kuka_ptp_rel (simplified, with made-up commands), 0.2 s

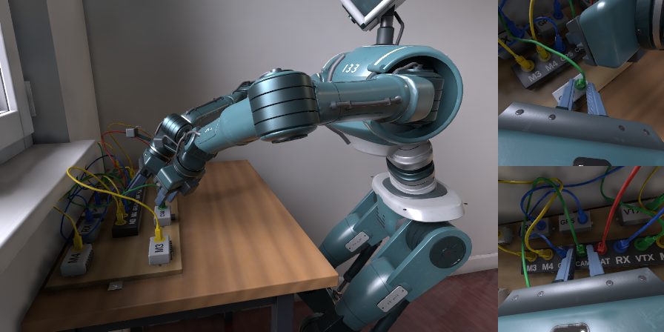R joints 81 1 -96 55 58 -50 48, 667 60 825, 59 22 -78, 34 -94 -1, 23. L joints 93 39 -113 101 58 -37 47, 565 100 824, 53 -35 -77, -56 -83 -1, 23. Torso joints 313. Base. Camera 342 861 1155, 2 -95 -30, -100 -2 0

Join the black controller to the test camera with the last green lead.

R: PTP_REL {A1 2.50, A2 3.70, A3 1.09, A4 8.10, A5 -0.57, A6 -4.06, A7 3.02}
L: PTP_REL {A1 3.10, A2 3.26, A3 0.71, A4 4.52, A5 2.54, A6 -2.43, A7 -1.22}
